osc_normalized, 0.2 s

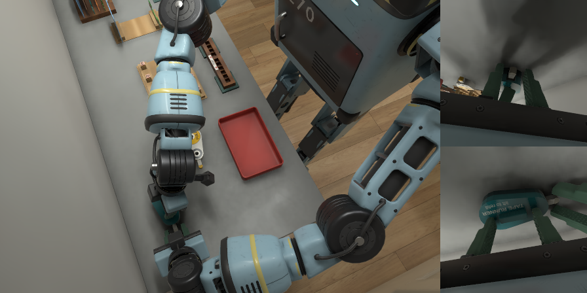R 540 88 42, 26 -3 -96, 14 99 1, 58. L 551 163 21, -10 -63 -77, 99 -15 0, 32. Base. Camera 530 330 856, -21 -34 -92, -85 53 0

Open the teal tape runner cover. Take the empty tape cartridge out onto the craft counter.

[-0.001, 0.002, -0.004, 0.000, 0.000, 0.000, 0.67, -0.001, 0.001, 0.003, 0.000, 0.000, 0.000, 1.00, 0.000, 0.000, 0.000]
